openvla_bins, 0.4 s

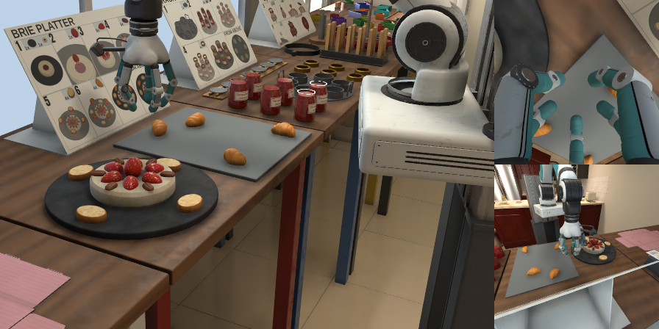R -225 -140 1365, -5 92 40, 60 -29 74, 56, tips 0 -36 147, 34 -11 147, 21 29 147, -21 29 147, -34 -11 147. Camera 1413, 4 -92 -40

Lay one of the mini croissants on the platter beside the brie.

138 105 195 127 138 132 89 128 128 128 128 128 128 128 128 128 128 128 128 128 128 128
